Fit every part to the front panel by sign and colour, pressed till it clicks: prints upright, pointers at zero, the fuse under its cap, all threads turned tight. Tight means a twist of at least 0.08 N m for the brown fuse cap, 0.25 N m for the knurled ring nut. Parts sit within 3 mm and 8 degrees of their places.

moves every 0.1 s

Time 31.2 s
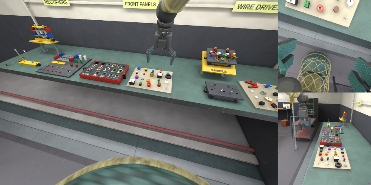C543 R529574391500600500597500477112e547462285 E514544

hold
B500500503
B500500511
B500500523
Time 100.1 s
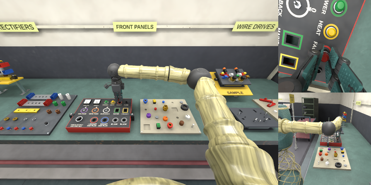C537 R462634405500600500499500600016e578575377 E488538

R499504502
hold
hold
hold
R499501501
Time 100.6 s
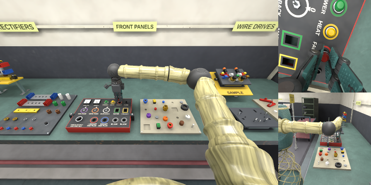C537 R462634405500600500499500600016e578575377 E488538

hold
R498501501
hold
R499501501
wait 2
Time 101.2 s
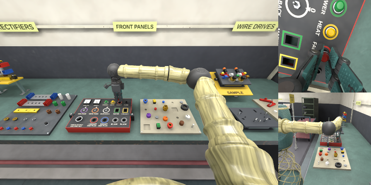C537 R462634405500600500499500600016e577574377 E488538

R499504501
R499506501e504503501
hold
hold
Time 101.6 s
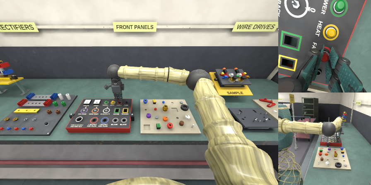C537 R462636405500600500499500600016e577576377 E488538

hold
hold
R499507501
R499512501
R499514501
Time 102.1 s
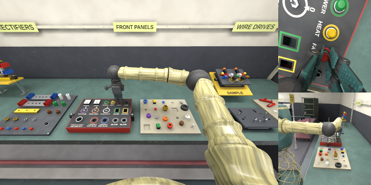C537 R461638405500600500499500600016e577577377 E488538

R499514501
R499514501e503506500
R498517502
R498518502499500500500
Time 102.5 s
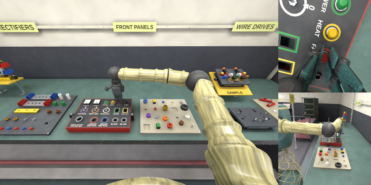C537 R461639406500600501499499600015e577578378 E488538

hold
hold
R498511502
R498504502
R498501501
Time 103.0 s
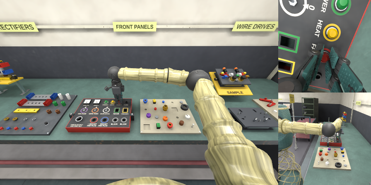C537 R462639405500600500500500600015e577577377 E488538

R498500501
hold
R498499502
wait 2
R498499501499500500513
hold
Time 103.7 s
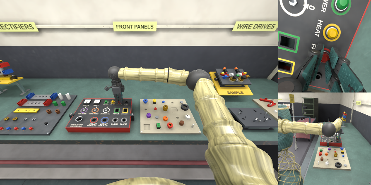C537 R462639405501600500500500600015e577577377 E488538

hold
hold
hold
hold
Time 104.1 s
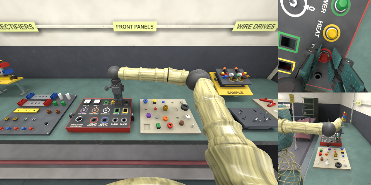C537 R461638405500600500499500600029e577576377 E488538

hold
hold
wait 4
R500503501
hold
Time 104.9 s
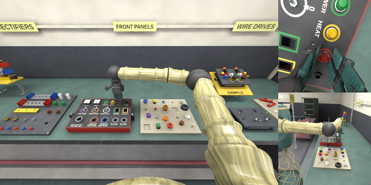C537 R462638405500600500500500600029e577576377 E488538

hold
hold
R500494501e505497499
R503486500e509493498
R513483494500497500500e518489496
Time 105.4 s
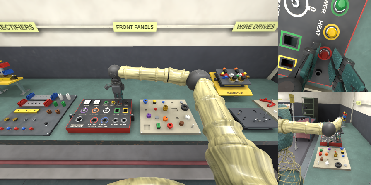C537 R462635405500600500500500600029e578576377 E488538

R525485488500495500500e529488493
R537491484500493500500e541490489
R543500480500491500520e547498486
R545505479499490500500e550499483
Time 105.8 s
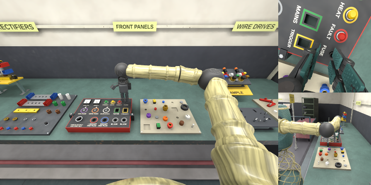C537 R477631398500600501489499599030e594574373 E488538

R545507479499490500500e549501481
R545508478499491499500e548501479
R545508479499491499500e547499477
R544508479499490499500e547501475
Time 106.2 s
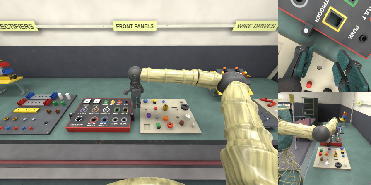C537 R497632388500600501474499597049e614574364 E488538

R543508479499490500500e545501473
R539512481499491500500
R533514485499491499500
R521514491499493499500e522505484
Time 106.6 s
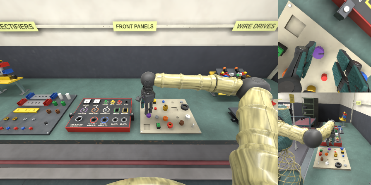C537 R514636380500600500461500592049e631575354 E488538

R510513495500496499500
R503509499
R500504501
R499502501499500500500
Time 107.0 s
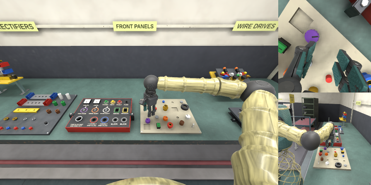C537 R517639378500600500457500590049e633577352 E488538

hold
hold
R499495500
R499489498500499500500
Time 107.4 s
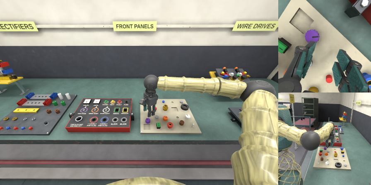C537 R517638378500600500457500590049e633577352 E488538

R498490494500495500500
R497496489500491500500
R497501487500487500500e504501497
R497504487500484500500e502503498
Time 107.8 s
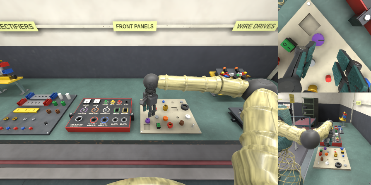C537 R517635374500600500446500584049e634575352 E488538

R497506487500482500500e502500498
R496507487500483500500e503499498
R497509489499487500500e502503499
R498509492499492500500
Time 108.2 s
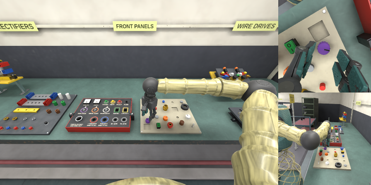C537 R515638368500600500427500569049e634578352 E488538

R498508496
hold
R500501501500500500500
hold
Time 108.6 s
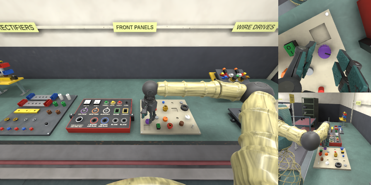C537 R515641367500600500425500567049e634579352 E488538

hold
hold
R499508501
R499514501
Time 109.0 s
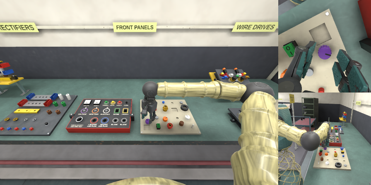C537 R515643367500600500425500567049e634579352 E488538

R499517501
R499516501
R499513501
R499508501
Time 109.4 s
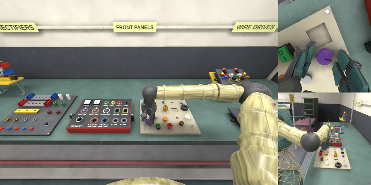C537 R515648367500600500425500567049e633581352 E488538

R499505501
hold
hold
R500501501500500500460
